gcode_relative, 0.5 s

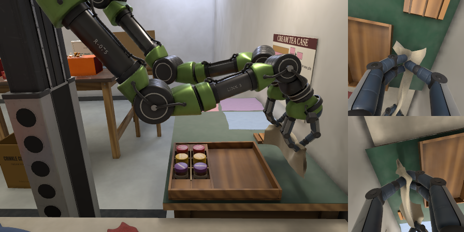R 701 -153 144, -1 0 -100, -100 9 1, 0, tips 0 -6 142, 12 7 144, -12 8 145. L 703 25 145, -1 0 -100, 100 8 -1, 0, tips 0 6 141, 12 -6 144, -12 -5 145. Base. Camera 390 -791 487, -7 93 -35, 100 5 -5

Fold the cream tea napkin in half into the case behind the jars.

T1 G91 G1 X-30.6 Y0.4 Z-34.7
T2 G91 G1 X-30.7 Y0.0 Z-34.5
